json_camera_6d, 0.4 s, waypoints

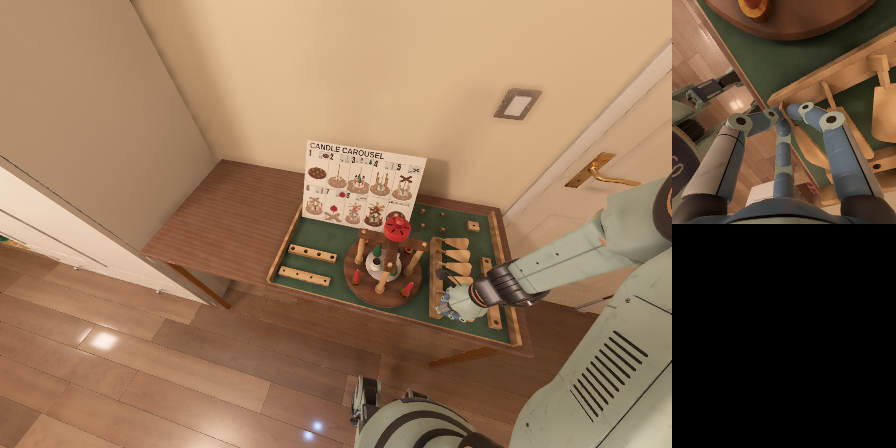R 317 252 661, -18 54 82, 95 -12 29, 1, tips 0 -7 146, 11 6 147, -6 3 146. Base. Camera 743, 0 -59 -81
{"arm": {"position": [0.317, 0.252, 0.661], "rotation": [-0.256, -0.832, 0.493, 0.950, -0.123, 0.286], "gripper": 0.001, "thumb": [0.000, -0.007, 0.146], "index": [0.011, 0.006, 0.147], "middle": [-0.006, 0.003, 0.146]}, "base": [0.000, 0.000, 0.000]}

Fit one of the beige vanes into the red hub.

{"arm": {"position": [0.317, 0.246, 0.652], "rotation": [-0.256, -0.832, 0.492, 0.950, -0.123, 0.286], "gripper": 0.000, "thumb": [0.000, 0.000, 0.143], "index": [0.002, 0.001, 0.141], "middle": [0.002, -0.001, 0.141]}, "base": [0.000, 0.000, 0.000]}
